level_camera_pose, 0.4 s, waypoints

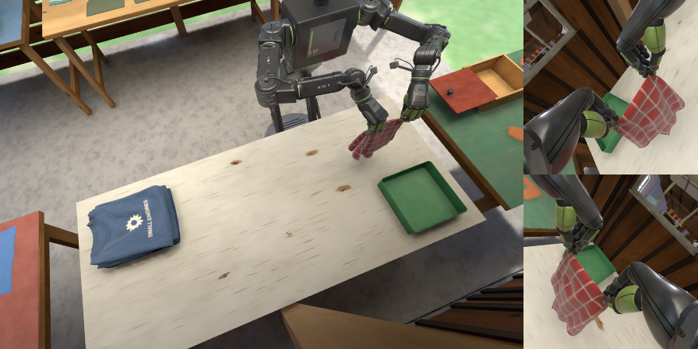R 395 847 597, 12 99 -10, 72 -16 -68, 0, tips 15 38 125, 21 50 126, 4 50 125, -13 47 121, -28 49 110. L 521 849 642, -2 99 -16, 11 16 98, 0, tips 15 -40 125, 22 -51 126, 4 -49 125, -12 -47 122, -28 -49 109. Base. Camera 1138, -4 90 43, 100 4 0
R599712399512599490572484432000t500500500i500500500m500500500r500500500l500500500 L630712410498599484511516598000t500500500i500500500m500500500r500500500l500500500 B500500500

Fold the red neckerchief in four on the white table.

R588711387514598488571481432000t502518494i499489496m500496498l500501500 L619712399498598483512518598000t502482494i498511496m500504498
